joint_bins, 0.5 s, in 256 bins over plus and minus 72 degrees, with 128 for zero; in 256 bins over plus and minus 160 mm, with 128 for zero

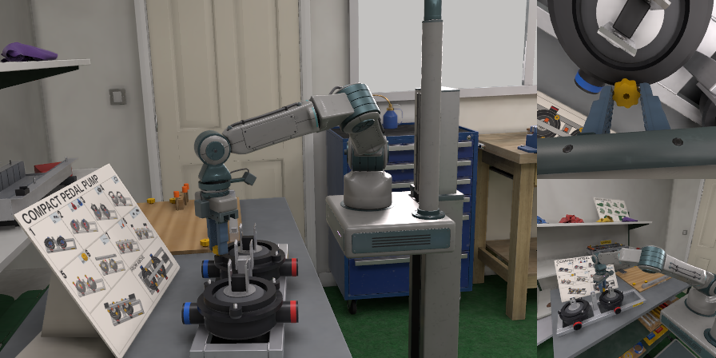R joints -78 62 -66 76 56 77 160, 497 433 979, 0 0 -100, -54 84 0, 28. Torso joints 545. Base. Camera 433 1627 1399, -4 -97 -22, -100 6 -4

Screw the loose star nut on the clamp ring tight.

128 128 128 128 128 128 129 100 128 128 128 128
